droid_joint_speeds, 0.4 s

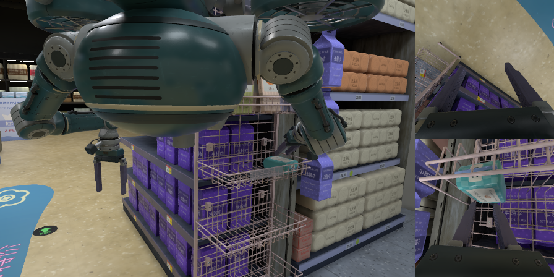R joints 39 26 -13 62 58 -52 -37, 563 -234 709, 72 36 -59, -45 89 0, 34. L joints 16 53 -26 98 54 -89 22, 296 321 601, 0 0 -100, 0 100 0, 80. Torso joints 368. Camera -444 -187 913, 96 23 -16, 24 -97 2

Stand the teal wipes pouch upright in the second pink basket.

[0.11, -0.09, 0.00, -0.40, 0.17, 0.10, -0.39, 0.58, 0.00, 0.00, 0.00, 0.00, 0.00, 0.00, 0.00, 0.00, 0.000]
